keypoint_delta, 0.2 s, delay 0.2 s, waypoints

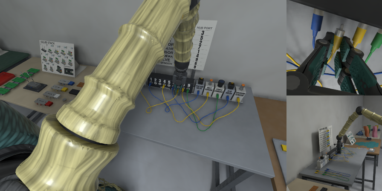R 193 658 691, 0 100 0, 94 0 -35, 13. Base. Camera 722, -5 70 71, 100 7 0

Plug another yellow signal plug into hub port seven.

R502500510512500495488500505 B500500500
